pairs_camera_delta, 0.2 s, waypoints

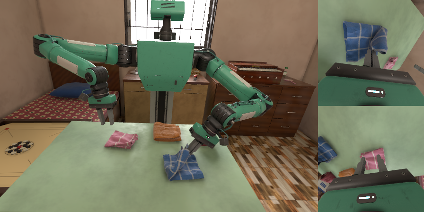R -232 71 774, 11 94 31, -96 2 28, 35. L 125 191 720, -58 76 28, -81 -52 -28, 2. Base. Camera 1320, 4 -91 -40

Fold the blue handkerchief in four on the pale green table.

L: position x=+17 y=+17 z=+9 rotation rx=+0.1 ry=-1.6 rz=+3.6 grip=-2 | base forward=+0 left=+0 turn_left=+0.0
